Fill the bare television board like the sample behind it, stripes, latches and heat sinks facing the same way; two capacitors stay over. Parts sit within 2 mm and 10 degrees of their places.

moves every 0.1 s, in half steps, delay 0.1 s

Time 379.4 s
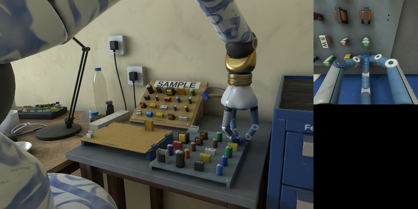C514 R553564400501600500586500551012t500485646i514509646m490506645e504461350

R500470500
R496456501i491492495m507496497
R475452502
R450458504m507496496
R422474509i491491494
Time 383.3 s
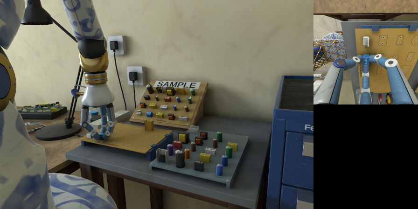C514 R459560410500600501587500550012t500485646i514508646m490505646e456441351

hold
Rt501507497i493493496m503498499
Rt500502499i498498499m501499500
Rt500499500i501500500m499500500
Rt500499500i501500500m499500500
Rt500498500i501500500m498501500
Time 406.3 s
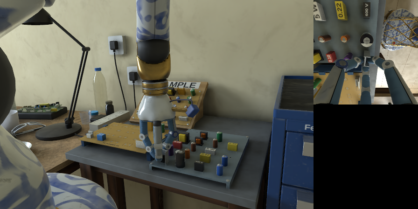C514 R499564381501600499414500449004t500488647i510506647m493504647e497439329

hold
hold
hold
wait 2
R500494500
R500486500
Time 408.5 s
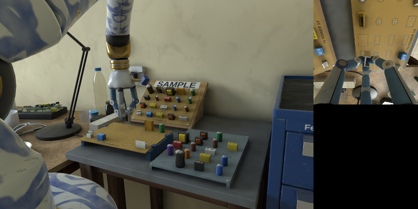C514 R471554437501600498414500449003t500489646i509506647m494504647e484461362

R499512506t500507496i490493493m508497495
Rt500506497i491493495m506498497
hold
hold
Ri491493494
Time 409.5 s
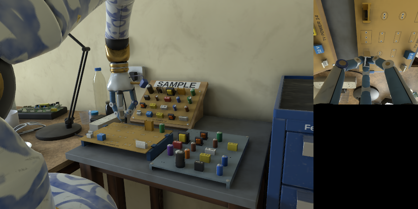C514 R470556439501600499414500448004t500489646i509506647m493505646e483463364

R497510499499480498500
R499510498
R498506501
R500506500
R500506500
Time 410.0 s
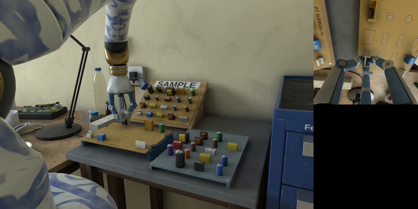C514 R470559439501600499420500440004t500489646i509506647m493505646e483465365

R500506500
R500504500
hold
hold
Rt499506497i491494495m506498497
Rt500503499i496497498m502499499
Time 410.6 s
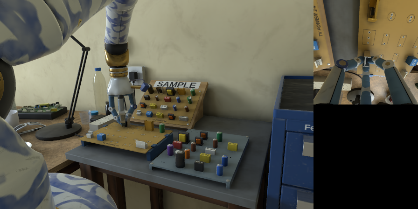C514 R470560439501600499420500440004t500489646i509506647m493505646e483466366

Rt500499500i501500500m499500500
Ri501500500m499501500
Rt500498500i501501500m499501500
Rt500498500i502501500m498501500
Rt500496500i503502500m497502500
Rt500491500i508504500m490506500
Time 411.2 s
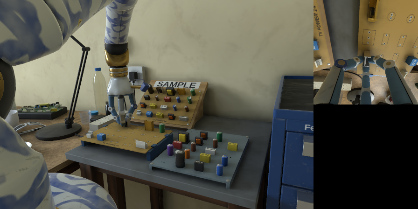C514 R470560439501600499420500440009t500486647i511508647m492506647e483466366

Rt500493500m490505500
hold
Ri503500500
hold
hold
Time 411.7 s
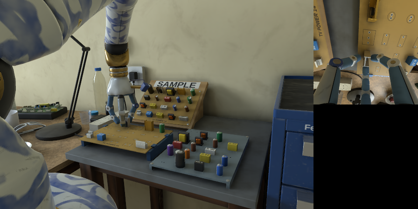C514 R470560439501600499420500440027t500478647i519511647m481511647e483466366

R500496500
R500490500
R500476500
R502462499
R502460499
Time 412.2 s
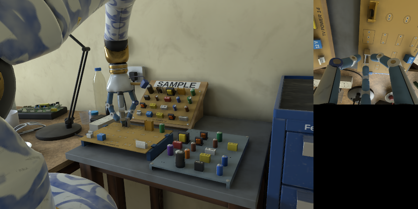C514 R470556439501600499420501440028t500478647i519511647m481511647e483464365

R503466498
R520478487498510501500
R543492471498522501500
R569498456500534500500e540474462
R591500445500544500500
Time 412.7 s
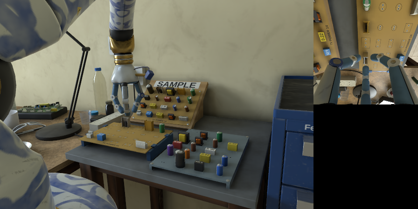C514 R477550434501600499413500450028t500478647i519511647m481511647e485459361

R601498438500548500500
R601498435500550500500
R601500435499550498500
R604500436499550498500
R602500437500550500500
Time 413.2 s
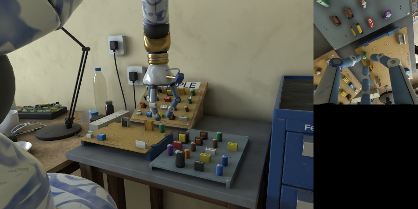C514 R504550417501600499400501495028t500478647i519511647m481511647e496451347

R602500437498550501500
R601506438497550499500
R597514440499548498500
R578526451499538498500
R552536466500526500500
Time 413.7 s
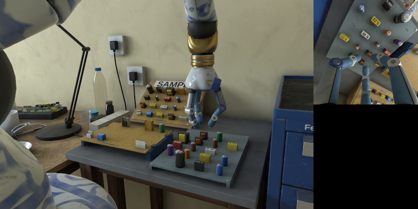C514 R532552400500600498409501541028t500478647i519511647m481511647e504448337

R528534484500514500500
R510524493
R502510499
hold
R498500501
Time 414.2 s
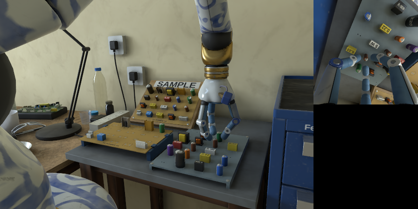C514 R537559396500600498413501549028t500478647i519511647m481511647e507452336

hold
hold
R500510500t500501500i498499500m501499500
R498520501t500505500i495497500m504498500
R498520501
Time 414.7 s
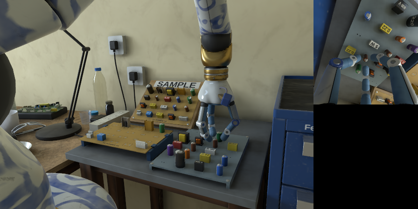C514 R537560397500600498413501549026t500479647i519510647m481511647e508452337

R500514500t500505500i495497500m504498500
Rt500505500i495497500m504497500
R500502500t500505500i495497500m504497500
Rt500505500i494497500m505497500
Rt500505500i494497499m505498500
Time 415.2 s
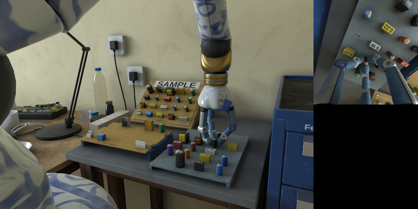C514 R537563397500600498413501549011t500487647i512506647m487507647e508454338

Rt500502499i496498498m503499499
Rt500505497i492496495m507496496
Rt500508495i488494493m511494493
Rt500509495i488493493m511493493
hold
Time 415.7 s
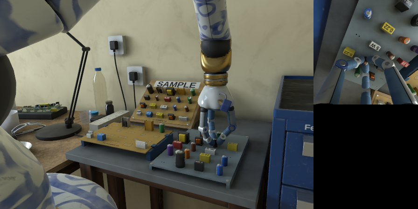C514 R537563397500600498413501549008t500488646i510505647m489506647e508454338

R500498500
R500494500
R500486500
R500472500
R496464501
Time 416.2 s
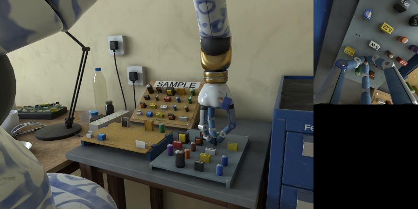C514 R537561397500600498413501549007t500488646i510505647m489506647e508453337

R475466502
R451474506
R426486511
R405496512
R396500513
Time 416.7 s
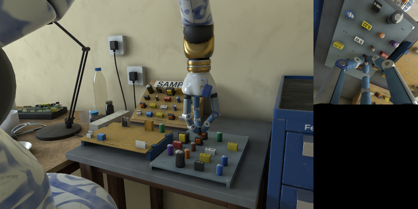C514 R524554399500600499413501549007t500488646i510505647m489506647e502446336

R393500513
R398500512
R405500512
R427504510
R453508505
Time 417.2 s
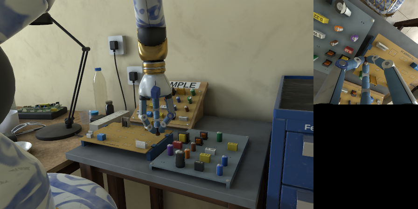C514 R496554402501600499413501549007t500488646i510505647m489506647e489441340

R478508503
R494506502
hold
R502500499
hold
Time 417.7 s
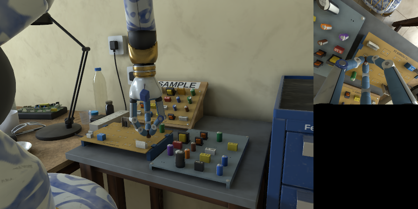C514 R492556403500600498413501549007t500488646i510505647m489506647e487441342

hold
R500500500
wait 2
R500502500
R502506499
R502508499
R500508500
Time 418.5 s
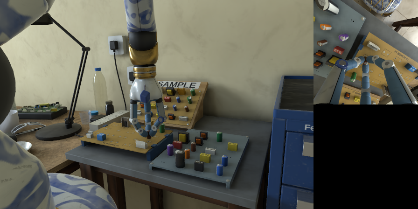C514 R492557402500600498413501549007t500488646i510505647m489506647e488441342

R500506500
R500506500
R500506500
R500506500
R500504500
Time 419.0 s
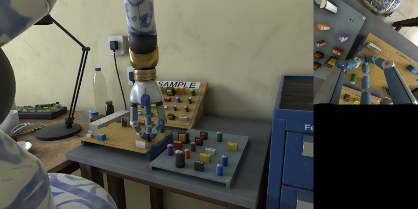C514 R492559402500600498413501549007t500488646i510505647m489506646e488442343

R500502500
hold
hold
Rt500504498i494497497m505497497
Rt500501500i499500500m501500500
Rt500499500i501500500m499500500
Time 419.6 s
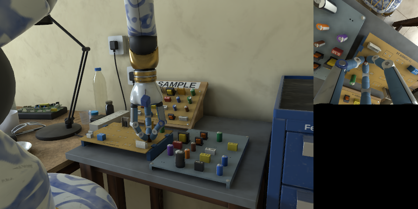C514 R492559402500600498413501549008t500488646i510505647m488506647e488442343

Rt500498500i501501500m499501500
Rt500498499i502501499m498501499
Rt500497500i502502500m498501500
Rt500492500i508505500m493504500
Rt500491500i509506500m493504500
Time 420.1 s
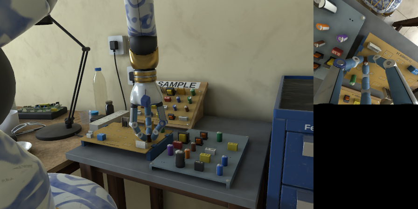C514 R492559402500600498413501549015t500484647i513507647m486508646e488443343

hold
hold
Ri501501500
hold
R500496500
R500492500
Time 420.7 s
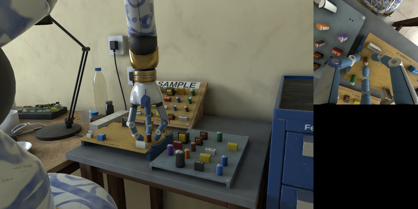C514 R492559402500600498413501549031t500476646i521512647m479511646e488443343

R502482499500502500500
R506472498500504500500
R528470496500516500500
R557478489500532500500
R584488483500548500500
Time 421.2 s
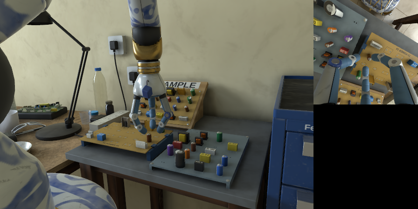C514 R497553402500600499418501557031t500476646i521512647m479511646e488440340

R604494479500560500500
R614498477500564500500
R617500478502566499500
R614502477501564497500
R612508477499562498500
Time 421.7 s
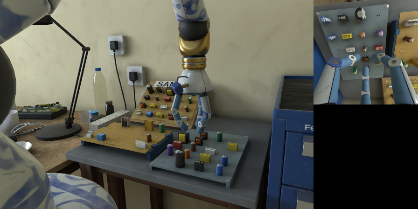C514 R526552396500600499463501593031t500476646i521512647m479511646e495442337

R593516481500554500500
R566528487502538499500
R536530493501520497500
R513522498501508497500
R503512501
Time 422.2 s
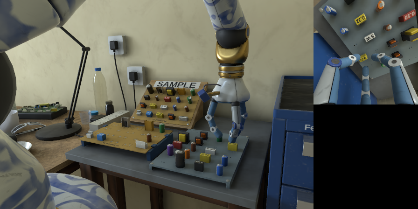C514 R545558392500600499499501600031t500476646i521512647m479512646e504450339

hold
hold
hold
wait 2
R499510498t500504500i495497499m504498500
R499520498
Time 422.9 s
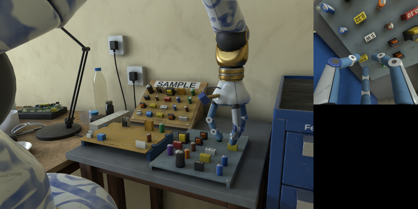C514 R545559392501600500499500600031t500476646i521512647m479511646e504451339

R500520500499500503500t500504500i495497500m504498500
R500514500t500504500i496498500m504498500
R500508500500500500500t500504500i496498500m504498500
Rt500504500i496497500m504498500
Rt500504500i496497500m504498500
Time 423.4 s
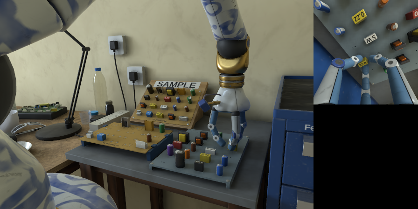C514 R545563392500600499499501600017t500483646i514508646m485508647e505453340

Rt500504500i496497500m504498500
Rt500500501i496498500m501500500
Rt500499500i496498500
Ri495498500
Rt500503499i498499499m503498499
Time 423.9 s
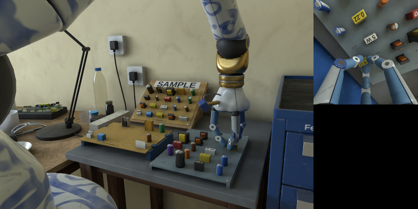C514 R545563392500600499499501600011t500484647i509505647m487508647e505453340

Rt500507497i495497496m507495496
Rt500506498i496498497m506496497
Ri495497497m507496497
Rt500506498i494497497m507495497
Rt500506497i494497496m508495496
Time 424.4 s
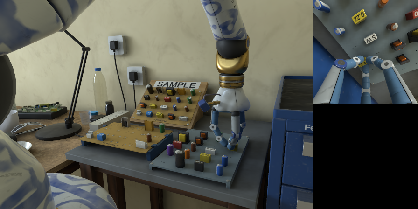C514 R545563392500600499499501600007t500486647i507504646m489508647e505453340

hold
hold
R500498500
R500494500
R500486500
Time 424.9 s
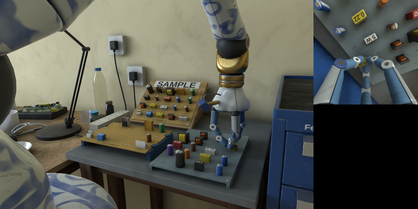C514 R545563392500600499499501600007t500487646i507504645m489508647e505453340

R497470499
R494460502
R475460509
R449468517
R421480526
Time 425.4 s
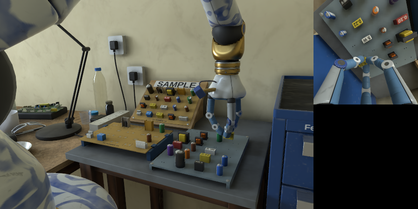C514 R541555393500600499499501600007t500487646i507504645m489508647e502449339

R401492535
R390498537i495498497m508494495
R387500536
R388500538
R388500538
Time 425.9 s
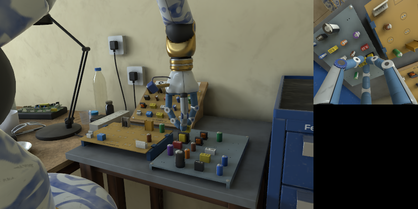C514 R513553403500600499499501600007t500487646i507504645m489508646e489442342

R388500538
R387500536e460500519
R387498536
R390498537
R390500537
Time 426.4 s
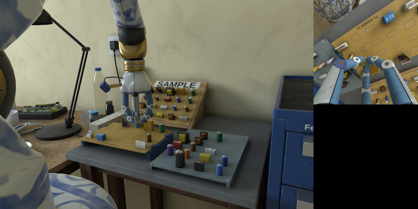C514 R482553413500600499499501600007t500487646i507504645m489508646e476442348

R398504534
R423510525
R452516515
R478514507
R494510502
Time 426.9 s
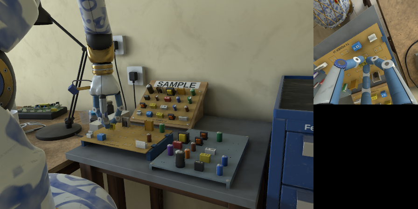C514 R461556420500600499499501600007t500487646i507504645m489508646e466445355

R500506500
hold
hold
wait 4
R500500500499502498500t501507497i495498498
R500506500499506496500
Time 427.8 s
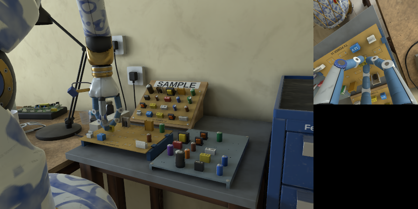C514 R461557421500600500499500600007t500487646i507504645m489508646e466446356

R498508501499506496500
R498508501
R500506500
R500506500
R499506498
